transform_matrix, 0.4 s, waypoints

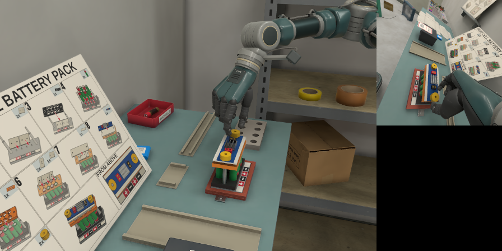R 456 -147 112, 0 -1 -100, 39 92 -1, 20, tips 15 22 125, 15 71 125, 6 43 74, -10 41 66, -21 39 59. Base. Camera 289 666 517, 30 -85 -44, -94 -33 0
matrix: -0.921 0.390 -0.001 0.456 0.390 0.921 -0.011 -0.147 -0.003 -0.011 -1.000 0.112; gripper: 0.020; thumb: 0.015 0.022 0.125; index: 0.015 0.071 0.125; middle: 0.006 0.043 0.074; ring: -0.010 0.041 0.066; little: -0.021 0.039 0.059
base: 0.000 0.000 0.000

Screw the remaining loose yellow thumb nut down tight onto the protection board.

matrix: -0.891 -0.453 0.001 0.456 -0.453 0.891 -0.010 -0.147 0.003 -0.009 -1.000 0.112
